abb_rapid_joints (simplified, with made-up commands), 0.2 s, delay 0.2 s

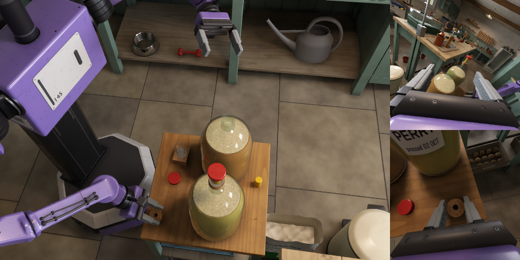R joints 83 58 61 121 8 55 66, 492 -177 39, 60 17 -78, 28 -96 0, 41. L joints 107 94 78 124 -29 -25 152, 521 245 400, 67 -73 -14, -66 -67 33, 94. Torso joints 708. Base. Camera 816 -420 1172, -27 44 -86, 89 46 -4
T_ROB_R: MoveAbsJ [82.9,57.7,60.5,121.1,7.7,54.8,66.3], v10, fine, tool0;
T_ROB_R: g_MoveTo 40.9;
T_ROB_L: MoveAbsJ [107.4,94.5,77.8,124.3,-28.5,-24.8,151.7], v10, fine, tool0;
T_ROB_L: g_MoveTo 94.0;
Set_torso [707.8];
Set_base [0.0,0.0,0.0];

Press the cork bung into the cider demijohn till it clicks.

T_ROB_R: MoveAbsJ [85.8,58.8,60.6,123.4,10.8,55.8,63.7], v60, fine, tool0;
T_ROB_R: g_MoveTo 31.0;
T_ROB_L: MoveAbsJ [107.4,94.6,77.8,124.3,-28.5,-24.9,151.7], v10, fine, tool0;
